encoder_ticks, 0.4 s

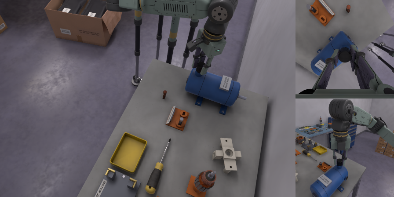R joints -21 118 -81 79 -63 103 131, 441 488 153, 0 0 -100, -42 -91 0, 28. Torso joints 557. Camera 985 681 768, -42 -33 -84, -66 75 4
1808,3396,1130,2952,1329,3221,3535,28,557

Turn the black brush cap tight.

1810,3406,1119,2954,1340,3213,3615,0,557
